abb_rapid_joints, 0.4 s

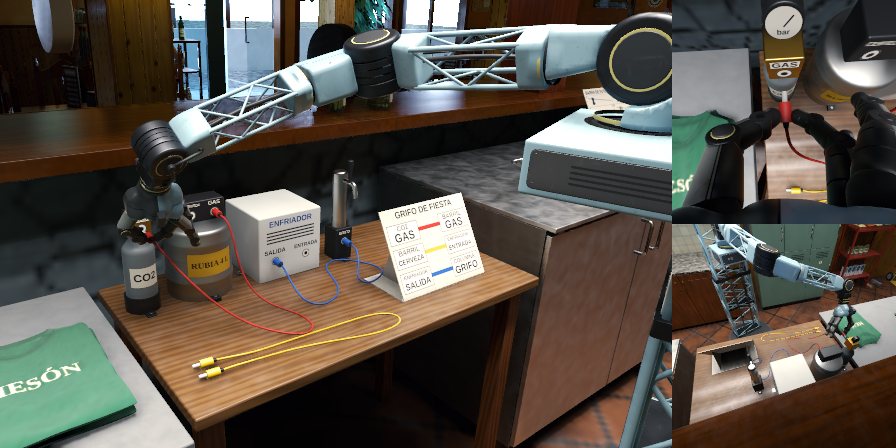R joints 6 94 71 69 57 -74 11, 934 292 227, 51 -25 -83, -44 -90 0, 10, tips 0 -15 174, 30 95 176, 0 18 177, -30 96 176. Torso joints 774. Base. Camera -37 1040 716, 51 -78 -36, -83 -55 3
MoveAbsJ [5.8,93.8,70.7,69.1,57.3,-73.6,11.1], vmax, fine, tool0;
g_MoveTo 10.0;
Set_thumb [0.0,-15.2,173.8];
Set_index [30.3,95.4,176.0];
Set_middle [0.0,18.1,177.4];
Set_ring [-30.3,95.5,176.0];
Set_torso [773.8];
Set_base [0.0,0.0,0.0];

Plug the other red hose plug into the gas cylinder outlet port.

MoveAbsJ [5.6,93.7,70.4,68.2,57.2,-73.2,10.0], vmax, fine, tool0;
g_MoveTo 0.4;
Set_thumb [0.0,12.6,159.1];
Set_index [30.3,95.1,176.1];
Set_middle [0.0,-29.4,148.4];
Set_ring [-30.3,95.5,176.1];
Set_base [0.1,0.0,0.0];
